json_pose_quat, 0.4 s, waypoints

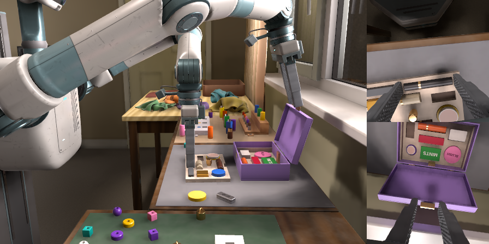R 770 -13 928, 26 -1 -97, 4 100 0, 39. L 475 21 755, 0 0 -100, 0 100 0, 96. Base. Camera 466 -917 1091, -1 97 -23, 100 1 -2
{"right": {"position": [0.770, -0.013, 0.928], "rotation": [0.129, 0.022, 0.991, -0.003], "gripper": 0.039}, "left": {"position": [0.475, 0.021, 0.755], "rotation": [0.001, 0.002, 1.000, 0.000], "gripper": 0.096}, "base": [0.000, 0.000, 0.000]}

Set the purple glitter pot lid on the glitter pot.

{"right": {"position": [0.769, -0.013, 0.922]}, "left": {"position": [0.477, 0.022, 0.774], "rotation": [0.001, 0.002, 1.000, -0.001]}}
